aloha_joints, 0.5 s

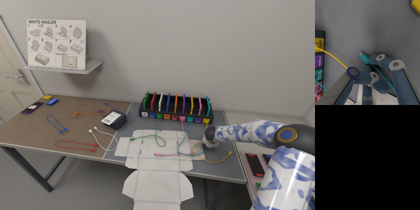R joints 35 48 43 109 78 -35 100, 636 -60 17, 53 -19 -83, -78 29 -56, 22, tips 0 28 102, 12 6 146, -13 7 146. Torso joints 531. Base. Camera 25 166 720, 79 13 -60, 17 -99 0
[0.607, 0.846, 0.756, 1.895, 1.359, -0.619, 1.740, 0.15, 0.000, 0.028, 0.102, 0.012, 0.006, 0.146, -0.013, 0.007, 0.146, 0.531, 0.000, 0.000, 0.000]

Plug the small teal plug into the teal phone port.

[0.606, 0.849, 0.754, 1.895, 1.355, -0.619, 1.743, 0.00, 0.000, 0.027, 0.100, 0.000, 0.001, 0.141, -0.003, 0.003, 0.142, 0.530, 0.000, 0.000, 0.000]
